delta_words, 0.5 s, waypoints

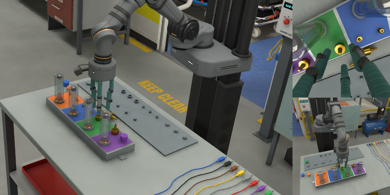R -91 901 1474, 0 100 0, -83 0 55, 47. Base. Camera 990, 5 50 87, 100 -9 0

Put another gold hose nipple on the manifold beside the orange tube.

R right 42 down 6 away 39 tipaway 4 ccw 36 tipleft 2 open 5 B500500500
